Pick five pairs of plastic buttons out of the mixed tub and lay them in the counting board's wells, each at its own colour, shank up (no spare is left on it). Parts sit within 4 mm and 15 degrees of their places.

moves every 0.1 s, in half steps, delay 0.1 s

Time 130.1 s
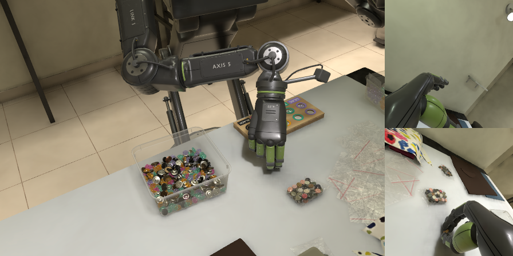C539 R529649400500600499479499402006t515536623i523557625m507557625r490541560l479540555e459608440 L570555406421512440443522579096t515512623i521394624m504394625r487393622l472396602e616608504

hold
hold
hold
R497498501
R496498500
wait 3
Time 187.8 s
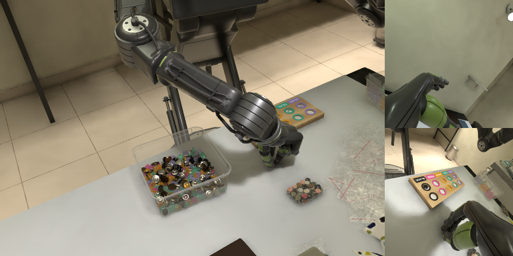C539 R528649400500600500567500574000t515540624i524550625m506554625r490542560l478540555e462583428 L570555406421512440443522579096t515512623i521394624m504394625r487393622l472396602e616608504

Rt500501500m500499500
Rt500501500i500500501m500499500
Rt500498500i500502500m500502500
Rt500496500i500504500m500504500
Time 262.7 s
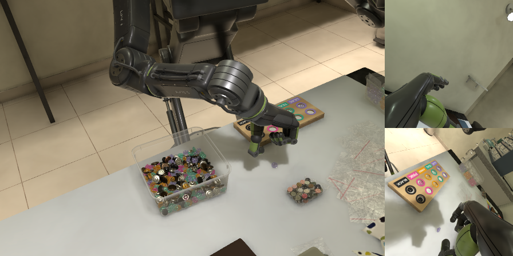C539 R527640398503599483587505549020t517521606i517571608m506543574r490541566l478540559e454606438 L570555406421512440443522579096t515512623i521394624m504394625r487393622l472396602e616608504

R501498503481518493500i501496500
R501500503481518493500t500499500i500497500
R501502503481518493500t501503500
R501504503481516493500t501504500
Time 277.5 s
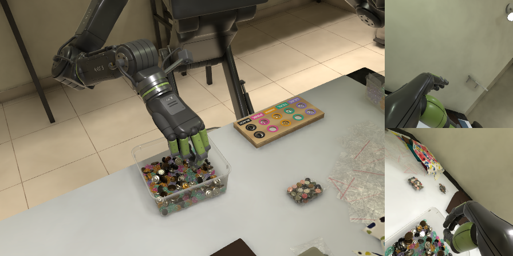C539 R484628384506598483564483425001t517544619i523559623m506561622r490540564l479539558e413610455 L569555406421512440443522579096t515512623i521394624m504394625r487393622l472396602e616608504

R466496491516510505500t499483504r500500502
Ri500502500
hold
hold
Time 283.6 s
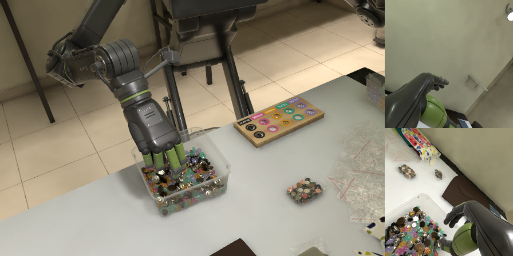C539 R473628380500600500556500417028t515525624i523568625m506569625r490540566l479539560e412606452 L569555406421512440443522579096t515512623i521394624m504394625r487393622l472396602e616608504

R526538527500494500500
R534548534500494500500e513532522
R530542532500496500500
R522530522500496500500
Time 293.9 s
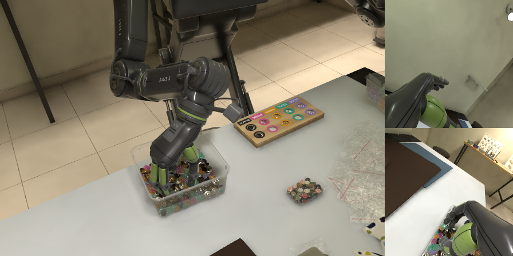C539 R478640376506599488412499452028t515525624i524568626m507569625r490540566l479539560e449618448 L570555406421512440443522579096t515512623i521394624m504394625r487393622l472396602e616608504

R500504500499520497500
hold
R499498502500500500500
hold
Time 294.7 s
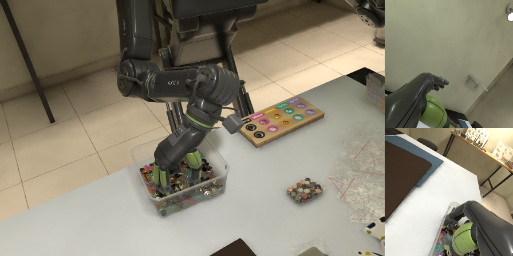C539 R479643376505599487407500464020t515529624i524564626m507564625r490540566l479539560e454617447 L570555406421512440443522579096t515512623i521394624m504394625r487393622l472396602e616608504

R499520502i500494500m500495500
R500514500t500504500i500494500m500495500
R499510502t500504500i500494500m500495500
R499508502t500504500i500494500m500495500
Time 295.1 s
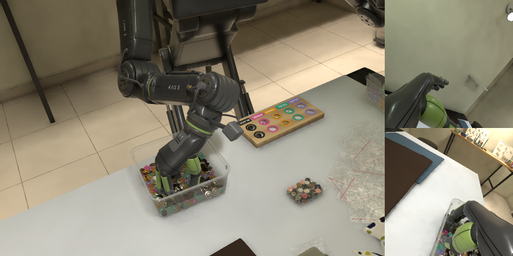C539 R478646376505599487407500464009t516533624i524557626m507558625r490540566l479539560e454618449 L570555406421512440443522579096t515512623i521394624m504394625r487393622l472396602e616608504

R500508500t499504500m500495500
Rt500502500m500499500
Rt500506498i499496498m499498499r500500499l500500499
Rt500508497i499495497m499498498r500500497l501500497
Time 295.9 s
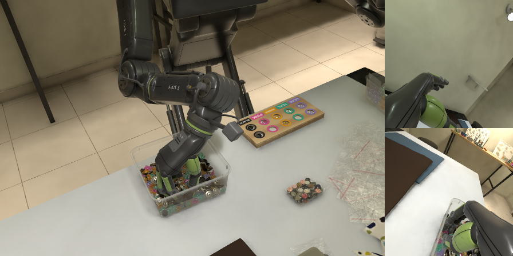C539 R479647376505599487407500464003t515535624i524552625m506555625r490540563l479539557e454618449 L570555406421512440443522579096t515512623i521394624m504394625r487393622l472396602e616608504

R499466502r500500497l500500498
R499460502t500501500m501500500r500501498l500501498e511494493
R499460502e534504506
R499476502l500501500e533508510
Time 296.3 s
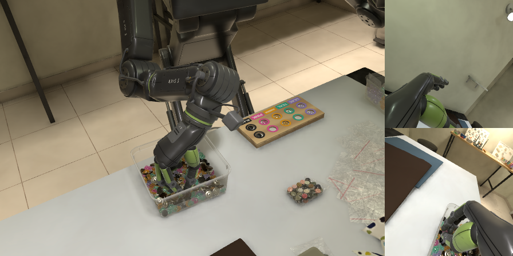C539 R479640376505599487407500464000t515537623i523551625m506554624r490541559l479540554e455617447 L570555406421512440443522579096t515512623i521394624m504394625r487393622l472396602e616608504

Rm500499500
Rt500503499
R499498502r499501500
hold
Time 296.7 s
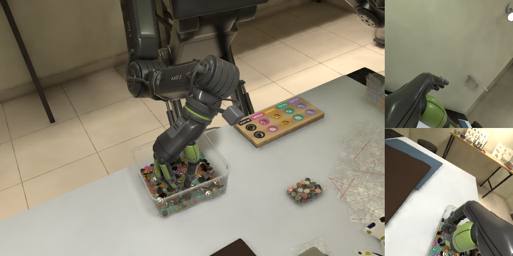C539 R479638376505599487407500464000t515537623i524551625m507554624r490541559l479540554e459618449 L570555406421512440443522579096t515512623i521394624m504394625r487393622l472396602e616608504

hold
R501482503498498499500t500503499i499497499r500500499l500500499e512500503
R505468503497490501500e519504507
R517464507492472502500m500498499e502512513
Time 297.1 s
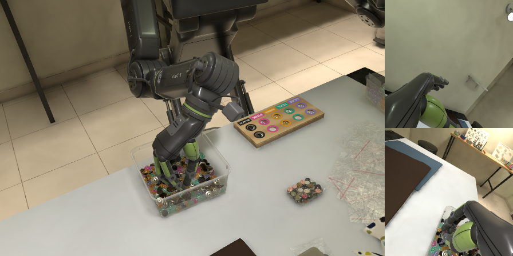C539 R479636376505599486407500463000t515538623i523551625m507554625r490542559l478541553e460619449 L570555406421512440443522579096t515512623i521394624m504394625r487393622l472396602e616608504

R525468512486454504500t501504499r500501499
R532476517484442504500
R538484518481436505500
R538492518483434506500t500504499l500501499
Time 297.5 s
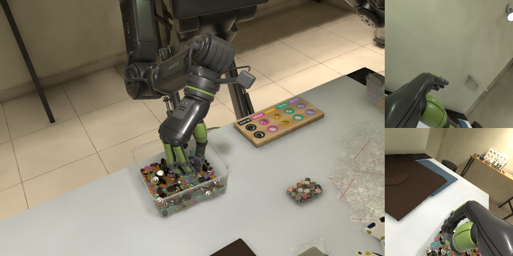C539 R484630378508598480423494437000t516538623i523551625m507553624r490542558l478540553e457622453 L570555406421512440443522579096t515512623i521394624m504394625r487393622l472396602e616608504

R537494520483432506500
R535496519484432507500i499496499e435508520
R532496517485432510500e433498512
R530496516488432512500e436492506
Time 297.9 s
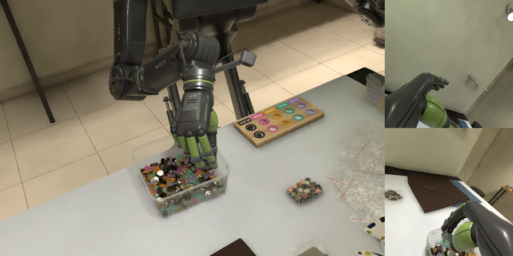C539 R494628381515595473469479407000t516538623i523551625m507553624r490542558l478541552e445626458 L570555406421512440443522579096t515512623i521394624m504394625r487393622l472396602e616608504

R530498516491432511500e440486499
R530498516492432509500e441478493
R530498516491432511500
R529502515491432511500
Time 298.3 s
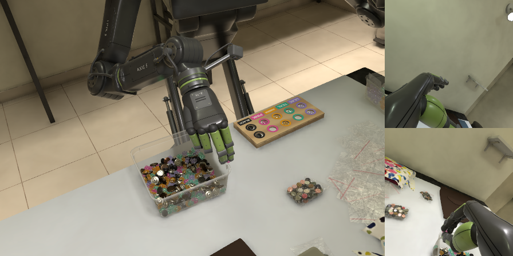C539 R501628384520595475521471407000t516538623i523551625m507553624r490542558l478541552e431623458 L570555406421512440443522579096t515512623i521394624m504394625r487393622l472396602e616608504

R529508515491432511500
R528512516489432510500
R528518516489432510500
R528520516491432511500
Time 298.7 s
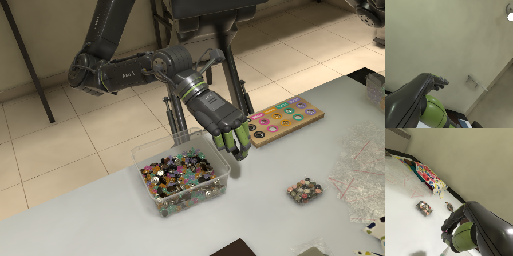C539 R508630388523595479562469428000t516538623i523551625m507553624r490542558l478541552e422616455 L569555406421512440443522579096t515512623i521394624m504394625r487393622l472396602e616608504

R529518515490432513500
R529516515490432513500
R529516515494432515500
R529516515497434517500
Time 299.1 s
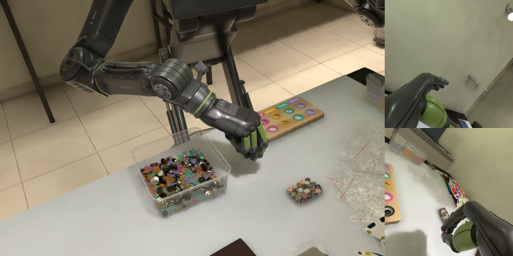C539 R515635392523596484593474476000t516538623i523551625m507553624r490542558l478541552e422608448 L569555406421512440443522579096t515512623i521394624m504394625r487393622l472396602e616608504

R530514516499432518500
R529514517500434519500
R529514517499434521500
R530514516501434522500
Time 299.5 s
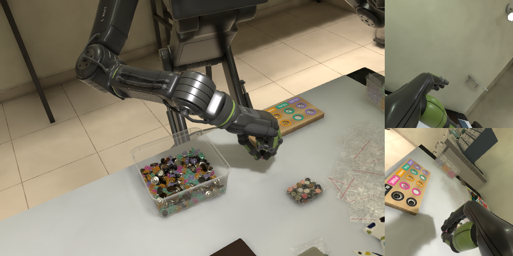C539 R521639395516598493597485519000t516538623i523551625m507553624r490542558l478541552e435603439 L569555406421512440443522579096t515512623i521394624m504394625r487393622l472396602e616608504

R530514516503436523500
R524516514503448518500
R516520512502460513500
R506524506500478507500
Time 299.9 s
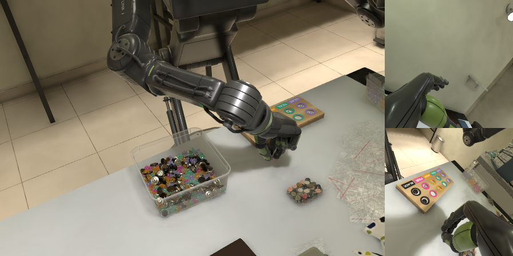C539 R528644399502600500577498563000t516538623i523551625m507553624r490542558l478541552e456596432 L570555406421512440443522579096t515512623i521394624m504394625r487393622l472396602e616608504

R501522503t500502500i500498499m499499500l501500501
R497516501r500500501l501499501
R497510501
R499504502t500503499i499497499r500499501l500499501
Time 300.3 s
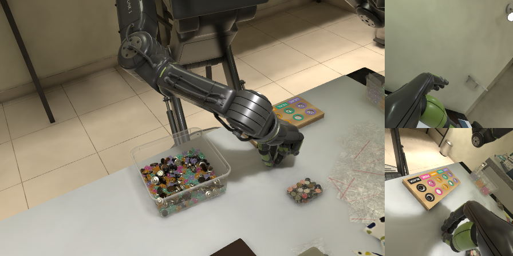C539 R528648399500600500573500568000t516537624i524551625m506553625r490542558l479541553e462595433 L570555406421512440443522579096t515512623i521394624m504394625r487393622l472396602e616608504

hold
hold
hold
hold
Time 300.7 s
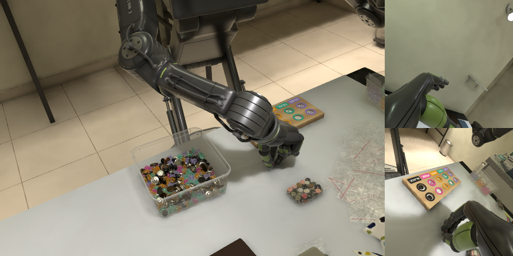C539 R529649400500600500573500568000t516538624i524550625m506553625r490541559l478540554e462595433 L570555406421512440443522579096t515512623i521394624m504394625r487393622l472396602e616608504

Ri500498499
Rt500501500i500499500
Rt500499500i500501500m500501500
Rt500497500i500504500m500504500
Rt500495500i500506500m500506500
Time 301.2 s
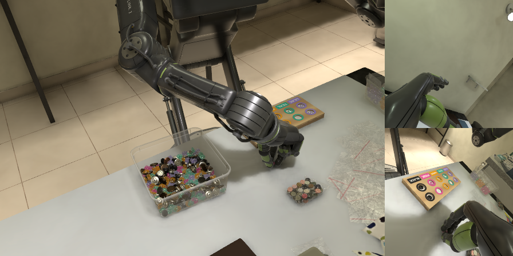C539 R529648400500600500573500568000t516537624i524550625m506553625r490541559l478540554e462595433 L570555406421512440443522579096t515512623i521394624m504394625r487393622l472396602e616608504

Rt500490500i500514500m500510500r500500502l500500502
Rt500494501m500508501r500500503l500500503
Rr500500504l500500503
hold
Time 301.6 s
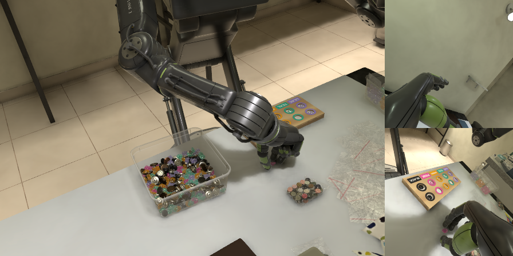C539 R529649400500600500573500568016t516530624i524560625m506562624r490541560l478540555e462595433 L570555406421512440443522579096t515512623i521394624m504394625r487393622l472396602e616608504

Rr500500502l501500502
Rm501500500r500500502
hold
Rr500499501l500500501
Rr500499501l500499501
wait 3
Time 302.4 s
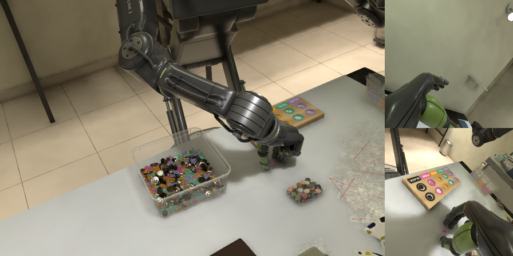C539 R529649400500600500573500568021t516529625i524565625m507565625r490540565l478539559e462595433 L570555406421512440443522579096t515512623i521394624m504394625r487393622l472396602e616608504

R497496501
R497494501
R499488502
R499482502
R494476499
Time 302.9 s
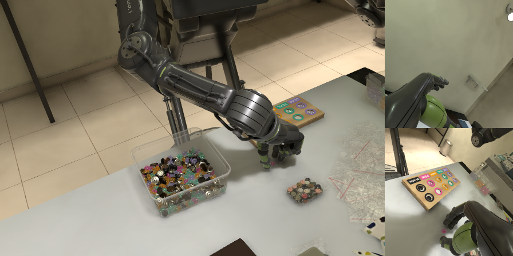C539 R529648400500600500573500568021t516529625i524565625m507565625r490540566l478539559e462595433 L570555406421512440443522579096t515512623i521394624m504394625r487393622l472396602e616608504

R490470497
R490466494
R490468494
R492482498
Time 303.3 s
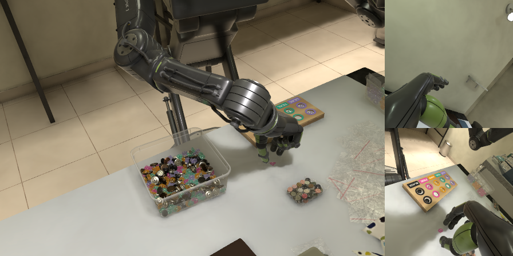C539 R527642398500600500573500568021t516529625i524565625m507565625r490540566l478539559e460593431 L570555406421512440443522579096t515512623i521394624m504394625r487393622l472396602e616608504

hold
R499498502
hold
Ri500500501
Rt499496501i499506502m499497498
Rt499484502i498519503m498485486
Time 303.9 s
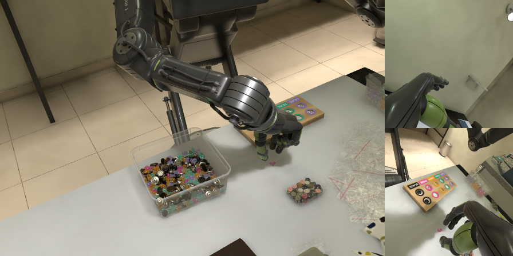C539 R527640398500600500573500568022t516528625i524566626m507565625r490540566l478539559e460592431 L570555406421512440443522579096t515512623i521394624m504394625r487393622l472396602e616608504

Rt499470500i495530500m499479468
Rt500466498i495531497m501484457
Rt501475496i494521495m501494470
Ri496509497m501499486
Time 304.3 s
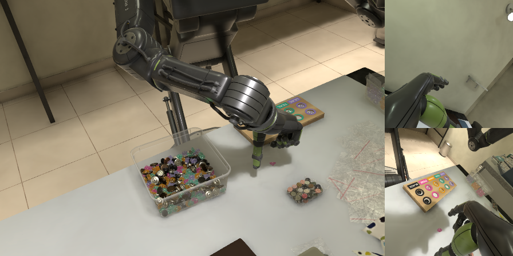C539 R527640398500600500573500568054t514500626i519596627m505543591r490540566l478539559e460592431 L570555406421512440443522579096t515512623i521394624m504394625r487393622l472396602e616608504

Rm500500495
Rm500501496
hold
hold
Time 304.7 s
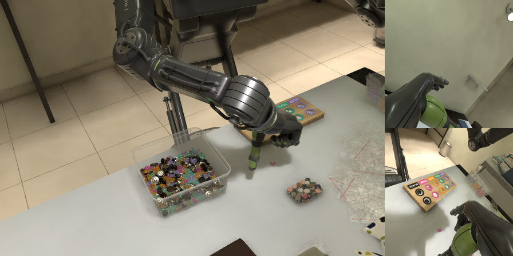C539 R527640398500600500573500568070t515488623i515602625m506543575r490540566l478539559e460592431 L570555406421512440443522579096t515512623i521394624m504394625r487393622l472396602e616608504

hold
Rt500515502i500489501
R497498501500502500500t500517499i500488500
R497498501500504500500t500515496i500490498
R498498503500506500500t500511489i500491488
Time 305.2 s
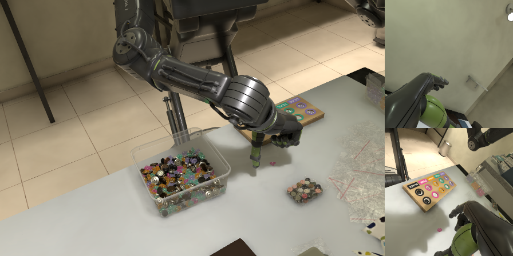C539 R527640398500600500574500567049t516503623i515591626m506543575r490540566l478539559e460592431 L570555406421512440443522579096t515512623i521394624m504394625r487393622l472396602e616608504

R498498503500508500500t500511485i500488483
R498498503500512500500t501512488i501490486
R501498503500514500500t501513493i501490493
R501498503498514499500i501490498
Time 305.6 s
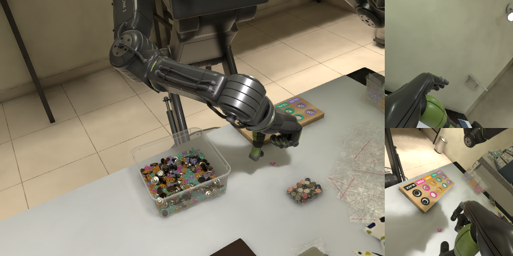C539 R527640398500600500578500563029t516516609i516578609m506543575r490540566l478539559e458593431 L570555406421512440443522579096t515512623i521394624m504394625r487393622l472396602e616608504

R498498503498516499500t500504499i500495500
R498498503500518500500i501495500e480504502
R499500502501518498500t500499500
R499502502501518498500t500502500
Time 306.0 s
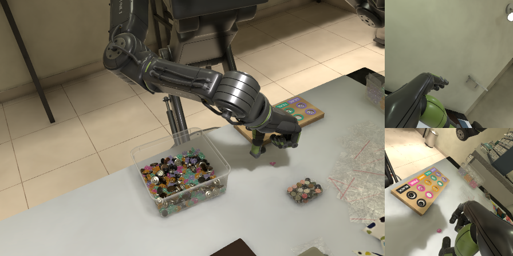C539 R527640398500600500586500551016t517524607i517568608m506543574r490540566l478539559e454595432 L570555406421512440443522579096t515512623i521394624m504394625r487393622l472396602e616608504

R500506504500516500500t501503500i500499500
R500508504500516500500t500501499i500498499
R498510503500518500500t500504498i500494498m500500498r500500498l501500499
R499510502498518499500t500501500i500499500m500501500r500500501l501500500
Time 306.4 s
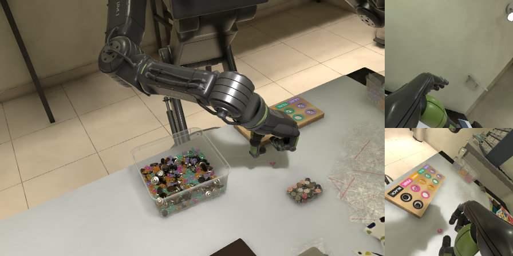C539 R527642399500600500592500540013t517526606i518566607m506543574r490540566l478539559e451597433 L570555406421512440443522579096t515512623i521394624m504394625r487393622l472396602e616608504

R501514503498518499500t500504499i500497499m500500498r500500499l500500499
R499516502500518500500t500500501i499503501m500500501r500500501l500500501
R498516503500516500500
R500516504500514500500
